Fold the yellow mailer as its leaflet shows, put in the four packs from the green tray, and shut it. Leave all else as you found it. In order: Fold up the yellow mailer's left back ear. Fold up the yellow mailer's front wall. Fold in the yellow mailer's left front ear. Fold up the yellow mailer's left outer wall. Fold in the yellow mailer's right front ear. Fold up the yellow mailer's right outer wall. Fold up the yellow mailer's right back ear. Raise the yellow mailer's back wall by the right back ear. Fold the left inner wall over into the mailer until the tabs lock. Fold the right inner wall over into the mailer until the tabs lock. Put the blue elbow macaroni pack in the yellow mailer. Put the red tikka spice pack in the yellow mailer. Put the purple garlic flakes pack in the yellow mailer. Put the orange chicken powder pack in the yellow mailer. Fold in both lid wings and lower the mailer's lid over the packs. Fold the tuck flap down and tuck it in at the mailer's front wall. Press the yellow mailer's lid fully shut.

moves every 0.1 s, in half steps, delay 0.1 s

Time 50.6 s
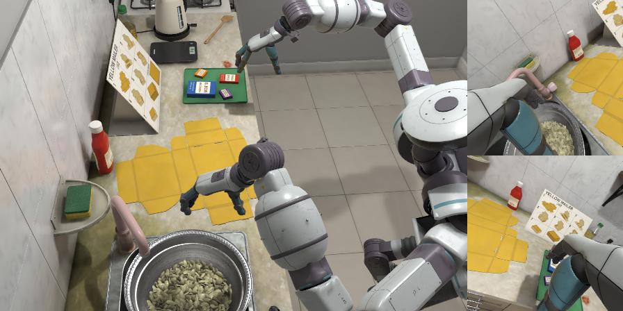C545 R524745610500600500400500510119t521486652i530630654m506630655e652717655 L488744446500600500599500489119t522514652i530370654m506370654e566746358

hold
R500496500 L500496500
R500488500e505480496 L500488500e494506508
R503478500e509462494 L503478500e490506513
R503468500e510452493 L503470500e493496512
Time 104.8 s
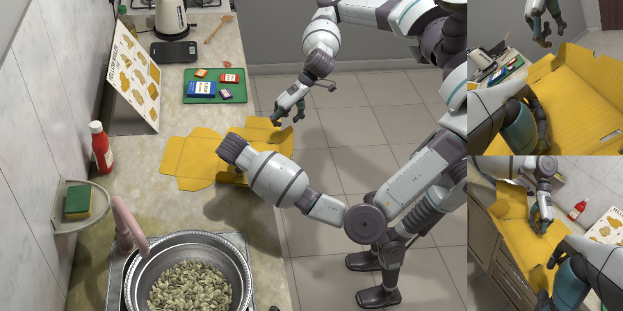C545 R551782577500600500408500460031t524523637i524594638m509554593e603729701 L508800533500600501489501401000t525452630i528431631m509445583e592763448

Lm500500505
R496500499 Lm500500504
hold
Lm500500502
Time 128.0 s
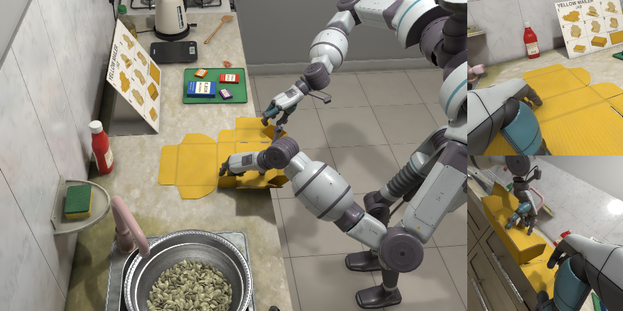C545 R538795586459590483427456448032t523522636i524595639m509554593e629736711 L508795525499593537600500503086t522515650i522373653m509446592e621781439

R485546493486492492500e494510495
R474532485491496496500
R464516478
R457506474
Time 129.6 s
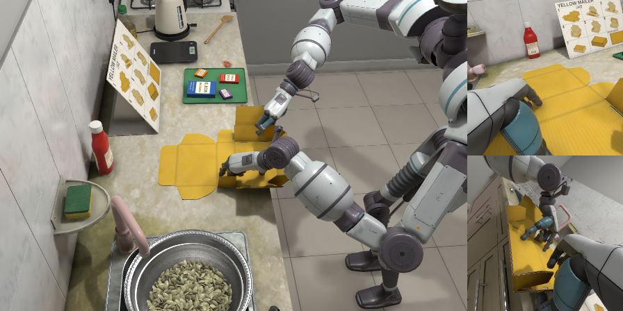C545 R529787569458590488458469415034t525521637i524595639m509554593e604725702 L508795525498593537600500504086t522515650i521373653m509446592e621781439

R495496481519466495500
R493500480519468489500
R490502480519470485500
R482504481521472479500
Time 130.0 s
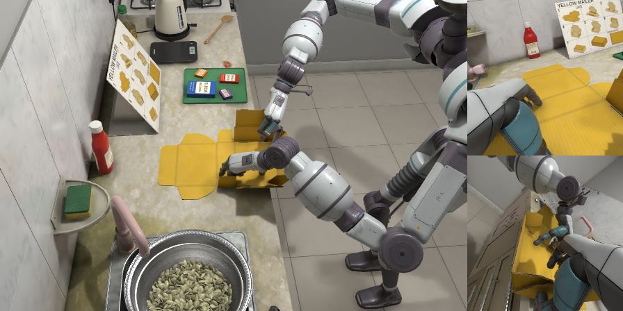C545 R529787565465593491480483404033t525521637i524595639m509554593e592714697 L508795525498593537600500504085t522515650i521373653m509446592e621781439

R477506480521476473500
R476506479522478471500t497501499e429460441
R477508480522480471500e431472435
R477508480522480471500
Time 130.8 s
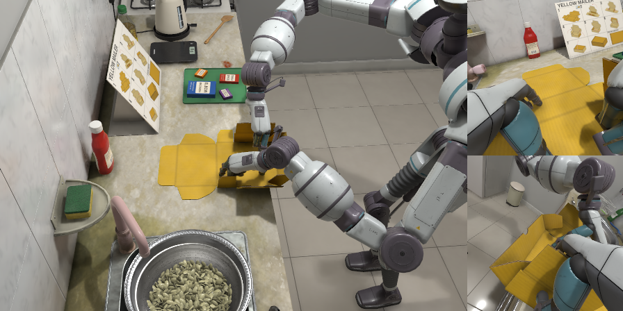C545 R524789559498599516512516402033t524522636i524595639m509554593e567705670 L508795526498593537600500504085t522515650i521373653m509446592e621781439

R482472529488508499500
R484458553478516503500e554494571 Li500514503
R487448563472518504500 Lt495493501
R487438566473512502500t500501500
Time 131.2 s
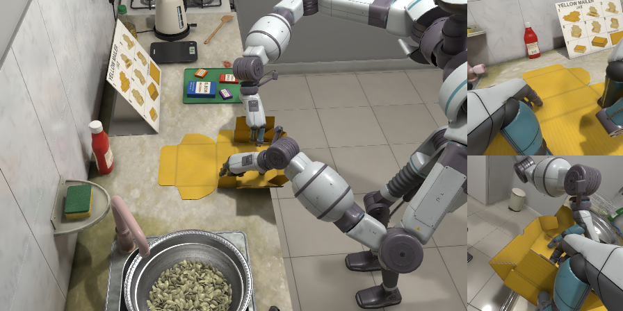C545 R521782565501600506507505400032t521522636i524595639m509554593e576704683 L508795525498593537600500504085t523515650i522374654m509446592e621781439

R487434563477504500500t501501500
R472436559481502498500t502500500
R454442553484500498500t502499500e523492523
R426464537494500498500e487492490
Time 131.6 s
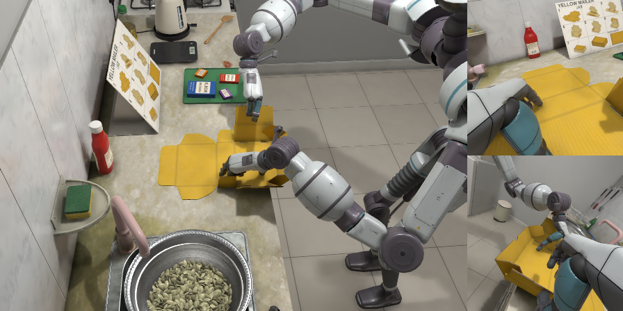C545 R517767578500599489502489401032t523523636i524595639m509554593e586704693 L508795525498593537600500504085t523515650i522374654m509446592e621781439

R401488517e458498460
R405524505507500498500e449508448
R423554502508500499500e457516454
R456580499507500500500e473526467
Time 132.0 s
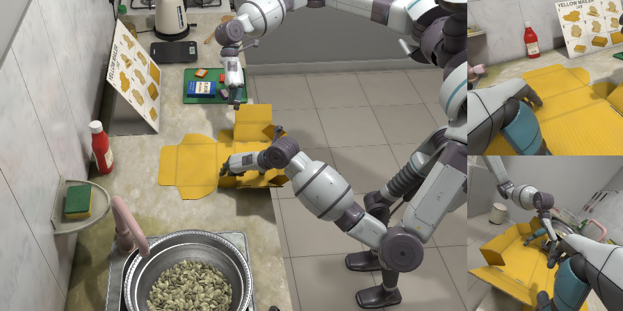C545 R499766582501599489503489401033t523522636i524595639m509554593e577705684 L508795525498593537600500504085t523515650i522374654m509446592e621781439

R480590497506500502500e484532478 Li499514503
R490592497506500502500e491532483
R492594497e492536481
R491578496504500501500e492528484
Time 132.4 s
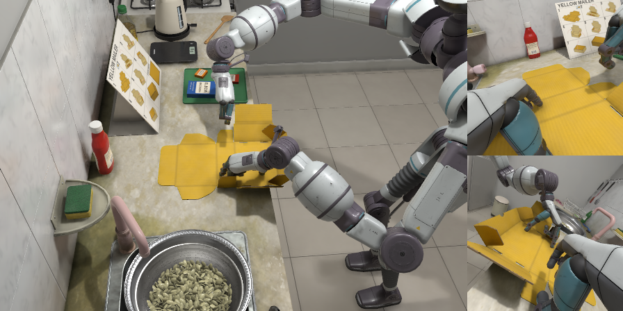C545 R495785581501600493503493400033t523522636i524595639m509554593e574713679 L508795525498593537600500504085t523514650i522374654m509446592e621781439

R492562497e493522487
R497536498
R494510501
hold
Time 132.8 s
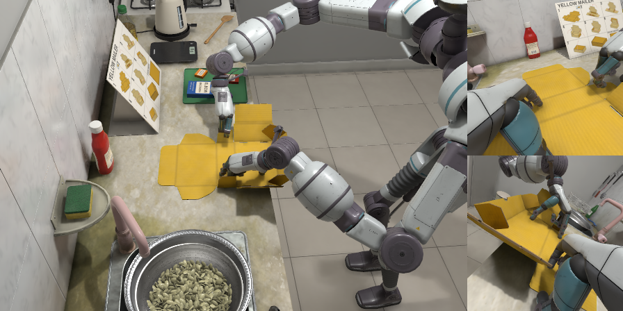C545 R494795581500600494503494400033t523522636i524595639m509554593e573716678 L508795525498593537600500504085t523515650i522374654m509446592e621782439

hold
hold
hold
R497504500
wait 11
Li499514503
hold
hold
hold
hold
hold
hold
hold
Lt495493501
hold
hold
hold
hold
hold
R493516500
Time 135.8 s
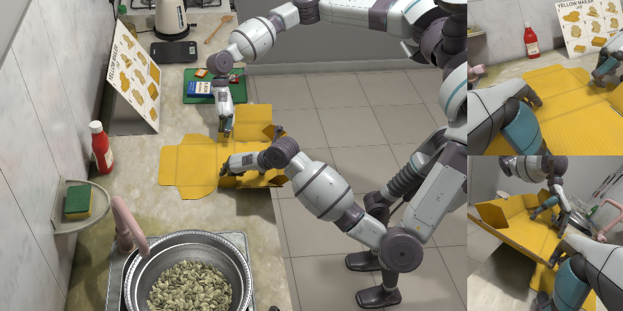C545 R494795581500600494503494400033t523522636i524595639m509554593e573716678 L508795526498593537600500504085t522515650i522374654m509446592e621782439

R491526498
R492530494501498498500
R492522491
R494514485 Li500514503
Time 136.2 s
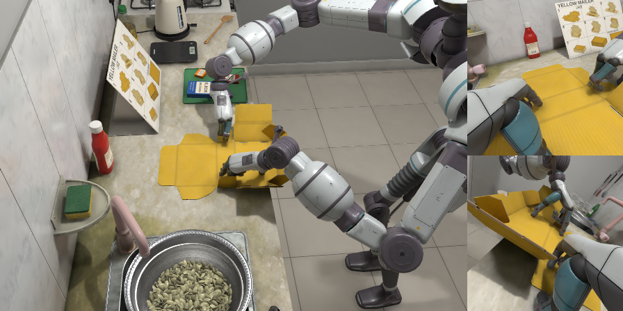C545 R493799580501600495504495400032t523522636i524593638m509554593e572718675 L508795526498593537600500504084t522514650i522374654m509446592e621782439

R496510482500500500500
R496510479
R496510482i499503501
R498506483498500499500
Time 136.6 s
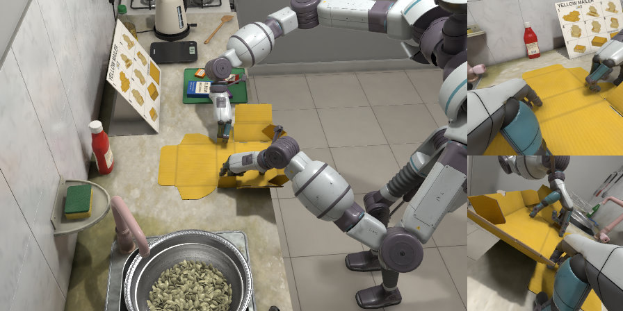C545 R493799577500600495503495400034t524519637i524594638m509554593e571719674 L508795526498593537600500504084t522514650i521374654m509446592e621781439

R500502487496500499500 Lt496494501
R499496489493498500500t500504499
R497488490488498499500t500505499e506502505
R497478490483500499500t500506498i500499500
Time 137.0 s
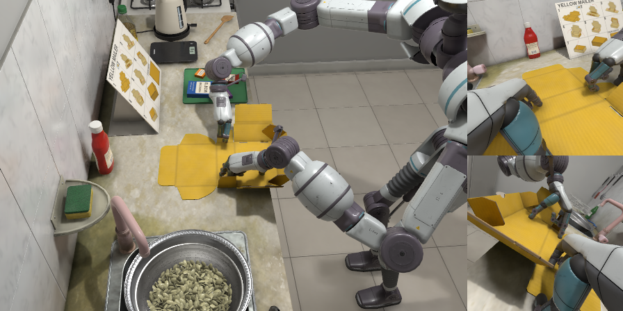C545 R493797577501600490504490401037t524518639i524595639m509554593e572719675 L508795526498593537600501504085t522515650i521374654m509446592e621782439

R499472492477500500500t499507497 Lt497493501
R501472488471500498500t499507496
R499468484466500499500t500507496 Li502513503
R499470482464498498500t501507496 Lt497493501
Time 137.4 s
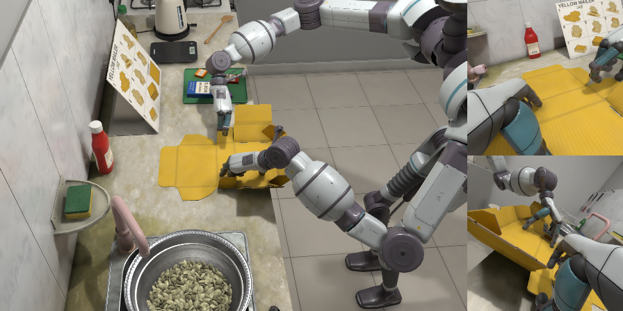C545 R493789576500596471503471404033t523521637i524594639m509554593e577724679 L508794525498593536600501504085t522515650i520374654m509446592e621781439

R498474476467498497500
R498478470471500498500e508526499
R497480465477500500500t501500501
R497484458486500499500
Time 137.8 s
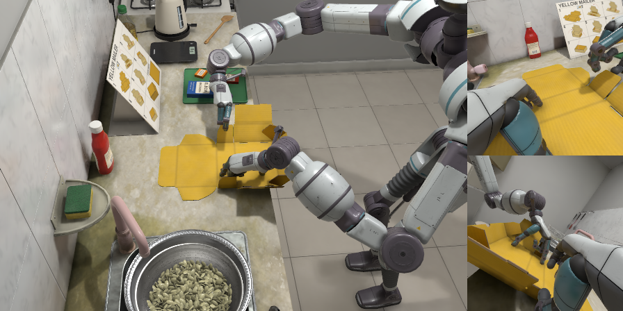C545 R493782569502588452504452412028t524526634i524594639m509554593e578729678 L508795525498593537600501505085t522515650i522374654m509446592e621782439

R496492449496500499500t501498501i501499497
R496508449510500500500t500498500i501495496
R495524451523500500500i501492497
R493536457528500499500i501490499e463464466
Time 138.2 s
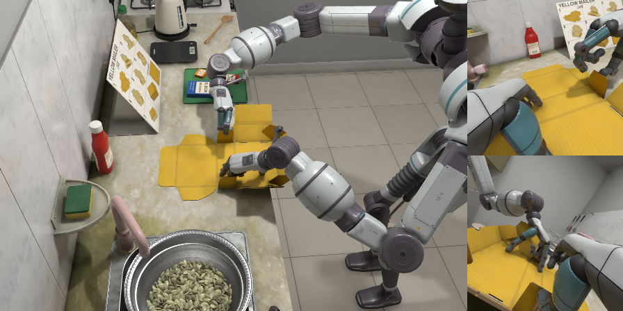C545 R494783559502591458504458409028t524523635i525589635m509554593e574728673 L508795525498593537600501504085t522515650i522374654m509446592e621782439

R493542460530500500500i501495500e462460464
R494544462529502502500t500499501i501496501e464466462 Li502513503
R495544464527500501500t500504499i500499499m500500498 L502534507501502498500
R498544470523500500500t500505498i500498499m500500497
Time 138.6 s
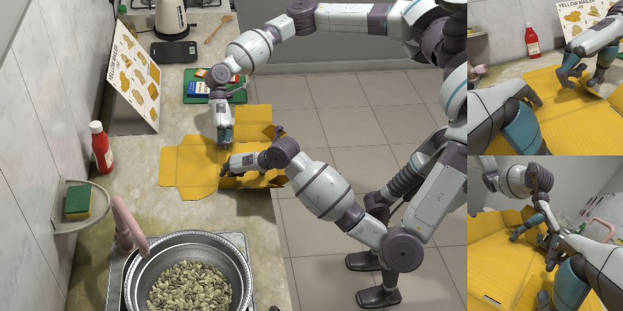C545 R493792551501598478504478402025t524524635i526583635m509554593e566721664 L508795525498593537600501505085t522515650i522374654m509446592e621781439

R496538479517500501500t500506498i500498499m500500496
R496522495520500500500t501505498i501496499m500500496
R493500510527500501500t501505499i501495499
R493490515532500502500t500505499i500495499m500500498e476438479
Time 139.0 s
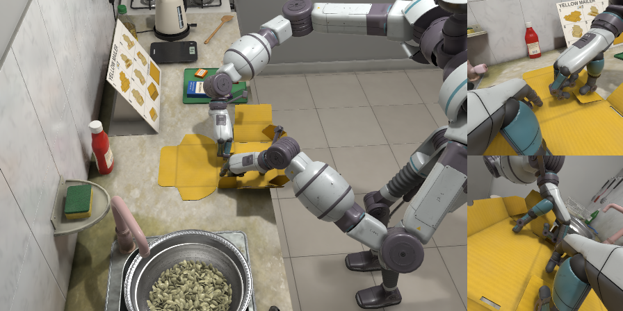C545 R493796550500600495504495400015t525531632i527579634m509555588e561715658 L508795525498593537600501505085t522515650i522374654m509446592e622781439

R495492516533500500500t500505499i500495499e477436475
R492492517533500500500t500505499i501495499m500500499 Li501513503
R492490517533500500500t500504500i500496500m500500499
R494492518533500500500t500501501i500499501 Li500513503
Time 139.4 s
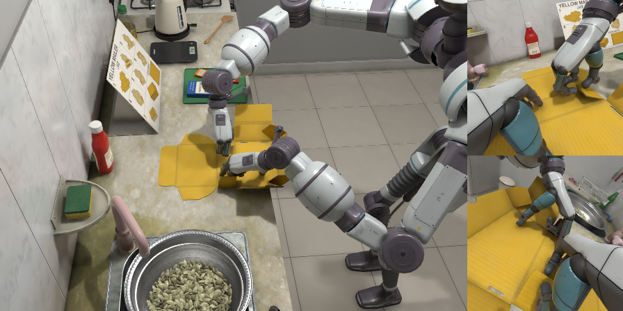C545 R493793555499598519504519402006t525537631i527573633m509555587e557703652 L508795525498593537600500504085t523515650i522374654m509446592e621781439

R495492516534500501500t500501501i500499501m500500501
R492492517533500500500t500502500i500498500e480454457
R493492515528500499500t500503500i501497500
R494494518517500501500t500504499i501496500
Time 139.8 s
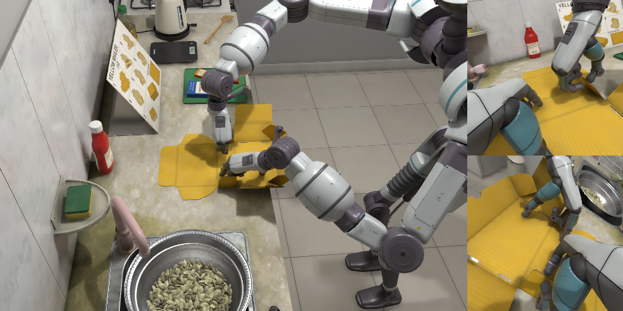C545 R492790560498591542503542409003t525539632i527571633m509554587e553694644 L508795525498593537600500504084t522515650i522374654m509446592e621782439

R493496520503500500500t500505499i500496500m500500499
R496498522486500499500t500505499i500496499
R497500520474500498500t500505499i500496499
R496502512481500498500t499500502i499500502m499500506
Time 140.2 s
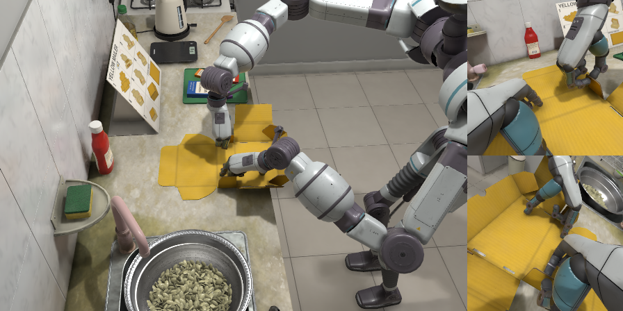C545 R492789564498594535503535406000t525544631i528566633m509554586e556696651 L508795525498593537600500504084t523515650i522374654m509446592e621782439

Rt500500501i500501501
Rt501507497i501495497m500500502
Rt502514493i503488492m500500496
Rt502515493i503487492
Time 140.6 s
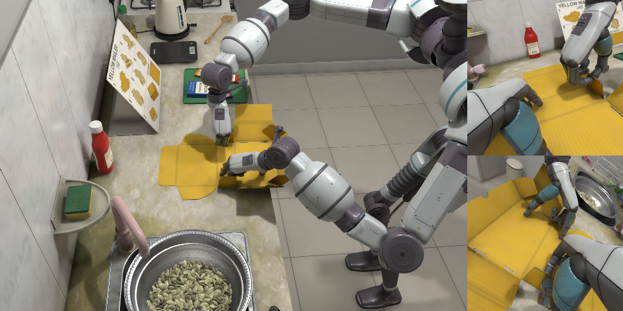C545 R492789564499595532504532405000t525546631i528566633m508554590e556697653 L508795525498593537600500504084t523515650i522374654m509446592e621782439

Rt502515493i503485492m500500496
R495504504m500500496 Li500513502
Rt502515492m500500496
R495506504t502516492i503485491m500500496
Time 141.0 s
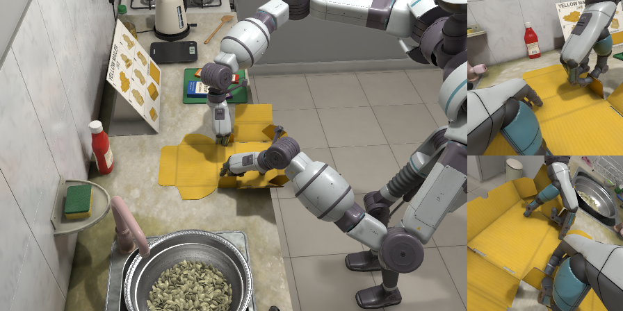C545 R492789564499595532503532405000t525546632i528565634m508554584e556697653 L508795525498593537600501504085t523515650i522374654m509446592e621782439

L501534506i499514503
Rm500500496
hold
hold
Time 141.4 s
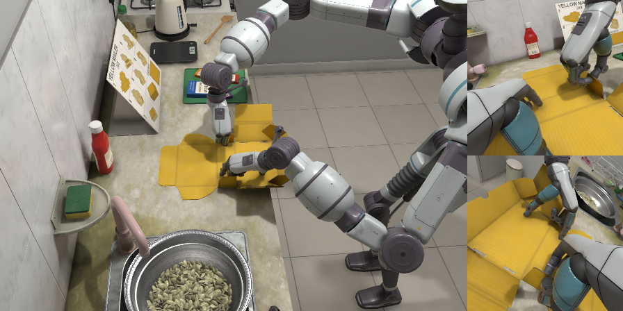C545 R492789564499595532503532405000t525547632i528565634m508554580e556697653 L508795525498593537600501504085t523515650i522374654m509446592e621782439

Rm500502499
Li500514503
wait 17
Lt495493501
hold
hold
hold
L498524503
R493506502 L494518501498498499500
R480506500500498500500 L483516499498496499500
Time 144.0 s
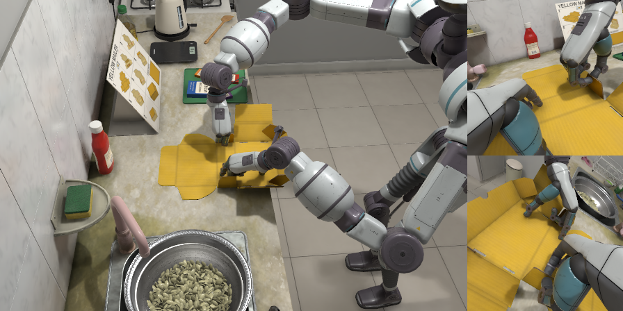C545 R492789564499595532503532405000t525547632i528565634m508556579e556697653 L507794525498593537600501505083t522514651i522376654m509446592e621782439

R464506498500496500500e489504474 L471516498501496498500
R455506496501496498500e485506463 L464518495501494498500
R450506492501496498500e484510458 L460520492500494497500
R450506489500494500500e486512456 L458520493500494497500t497497500i499504500
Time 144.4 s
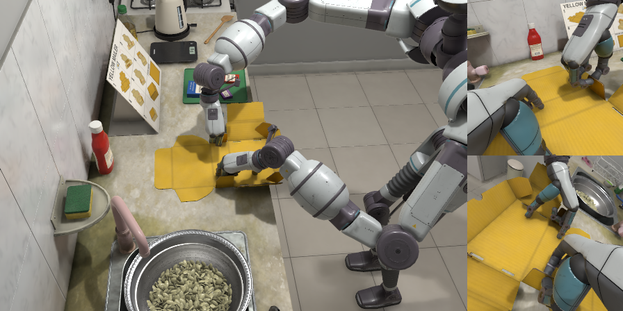C545 R483789563498595532506532405000t525547632i528565635m508556579e554698646 L500794525496593537600501508076t521510651i523384656m509446592e617781442

R450506492500494500500e486512456 L459520494500494497500i499503500
R455506493500496500500 L464520495i499501500
R462506494502496501500 L468516496500496497500i499501500
R475506496 L480500497i498501500
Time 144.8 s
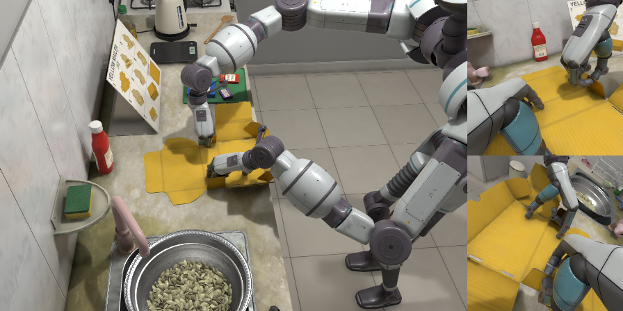C545 R474789561497595531510531406000t525547632i528565635m508556579e551701637 L492794523494593537599501512074t521509651i523384656m509446592e613780445

L493482500497502498500t498499500i498500500
L505472506493514502500t501502501i499498500
L514474511491526506500t502504501i500489498
L519488515488532506500t502504500i500488497e489474474
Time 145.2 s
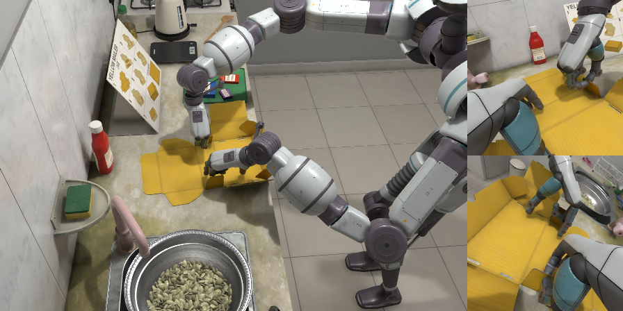C545 R472789561496595532510532406000t524547632i528565635m508556579e551701636 L493789525496594533600503502078t520511652i521380655m509446592e610777443

L517496513487534507500t501503500i500491497
L517502513488534506500
L519502515488534506500
L519500515487536507500
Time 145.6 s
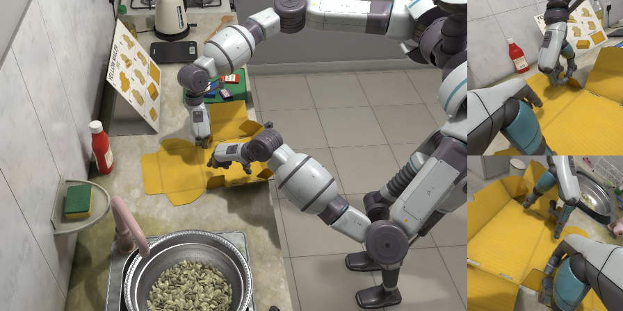C545 R472789561496595532510532406000t524547632i528565635m508556579e551701636 L497788527498597524597507476083t521514652i521376654m509446592e608772439

L521500516487536507500i500494498
L519498515488534506500
L519502515488534506500
L519500515488534506500
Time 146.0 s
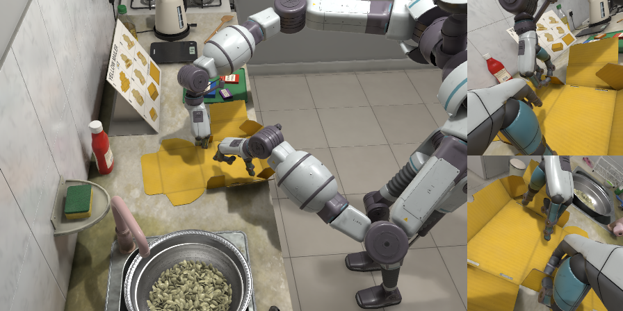C545 R473789561496595532510532406000t524547632i528565635m508556579e551701636 L501788530498599514586509450084t521514652i521374654m509446592e606768436

L521500516488534506500
Rt502515492i503484489 L519500515487534507500
L519500515487534507500
L521500516488534506500
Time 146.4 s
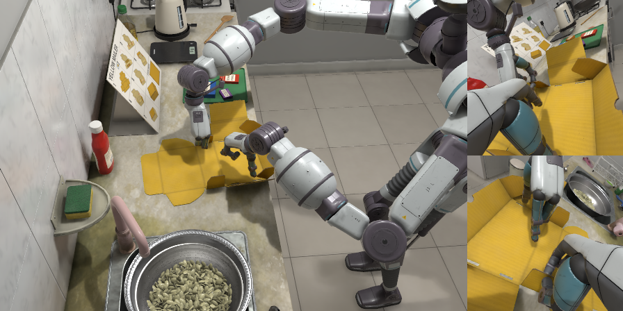C545 R473789561496595532510532406000t525547632i528565635m508556579e551701636 L505787533494600504570507429084t521514652i521373654m509446592e603764435

L521500516488534506500
L519498515487534507500
L519500515485534506500
L519500515486534505500
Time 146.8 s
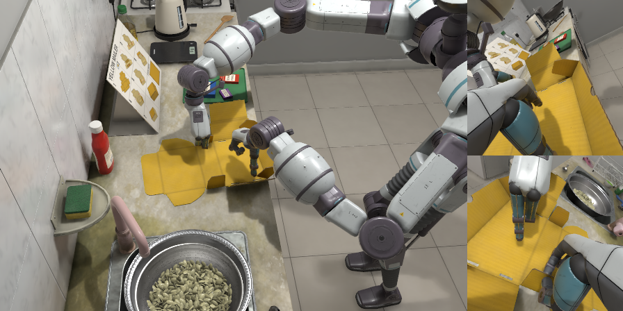C545 R473789561496595532510532406000t525547632i529565635m508556579e551701636 L510787536488599496549502413084t521514652i521373654m509446592e600760434

L521500516488534506500
L522500514488534506500
L520498513488534506500
L519498515488534506500
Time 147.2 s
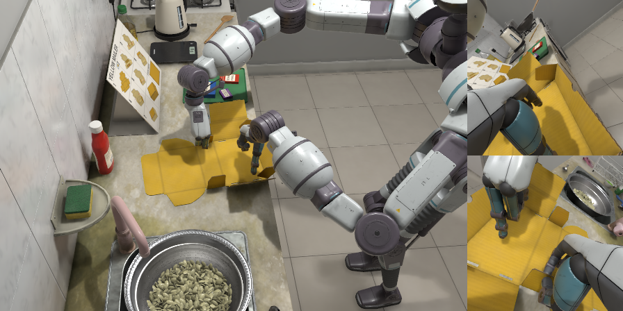C545 R473789561496595532510532406000t524547632i529565635m508556579e551701636 L514787539481598490525495403084t521514652i521373654m509446592e597757435

L517500513488530506500
L510500507493516502500
L503500502
L500502500500500500500
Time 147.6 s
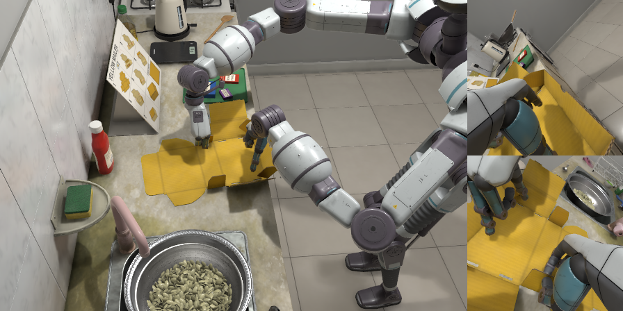C545 R473789561496595532510532406000t524547632i529565635m508556579e551701636 L516786541477597487511490401084t521514652i521373654m509446592e595755436

hold
hold
L502508514500492500500
L505516529500486500500
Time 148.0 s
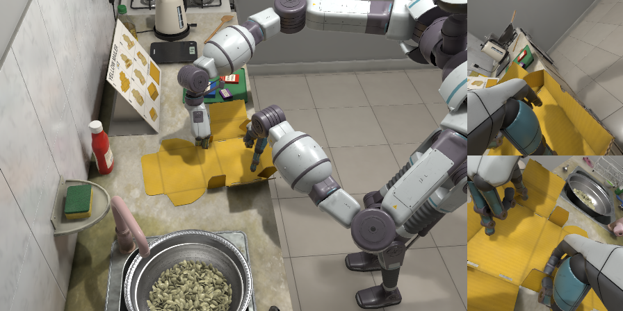C545 R473789561496595532510532406000t524547632i529565635m508556579e551701636 L516787542477596487514490401084t521514652i521373654m509446592e595756437

L508522536500484500500
L504524531500486500500
L502528517500492500500
L502530504
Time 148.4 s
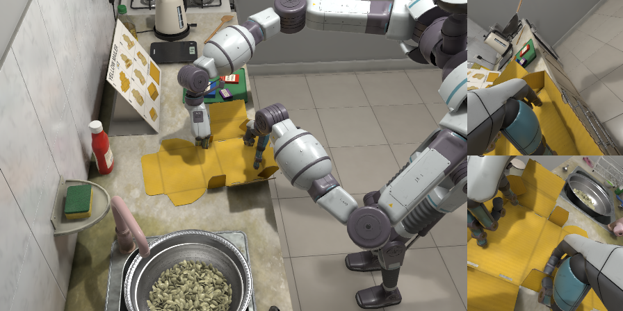C545 R473789561496595532510532406000t524547632i529565635m508556579e551701636 L517792548479597484523489403084t521514652i521373654m509446592e594760441

L500530500
R502502501 L500534497i501497499
R511496506499496502500 L498534499i502496499
R520490510498494506500 L498530499492498497500i504496499
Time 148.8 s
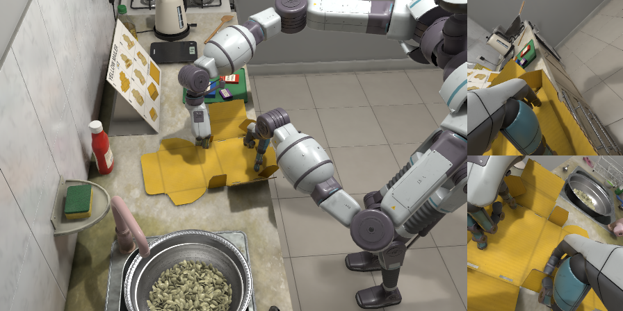C545 R474789561495595532511532406000t524547632i529565635m508556579e551701638 L518794548477597489522494403086t521514652i519371652m509446592e597762440

R526486515497496510500
R531486516494498511500 L496524499i505501501
R537490514491502511500e526480565 Li504502501
R540496510490506513500e527482566 L495524496i504502501
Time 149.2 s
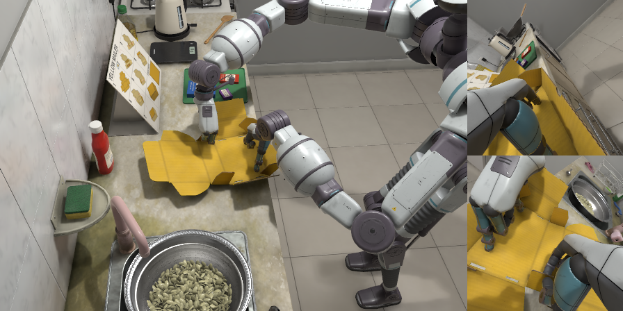C545 R480786564486595528508529405000t523547632i528565635m508556579e556697650 L518795549477597490522496403087t521514652i521368652m509446592e598762440

R540502510489508511500e530492566 Li503503501
R538508509487508510500e531502562
R536514510486506509500t504515493i503484488e530504556 Li502504501
R532520507487504507500
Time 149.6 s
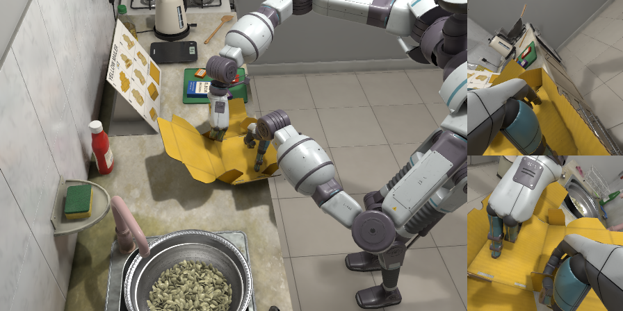C545 R487786566479596520500521402000t524547632i528566635m508556579e562696663 L518794549477597490522496403087t521514652i522369652m509446592e598762440

R526524505491502506500
R519528505492500504500 Li502504501
R513528503493500502500
R509528502493500502500 L493522492i502505502
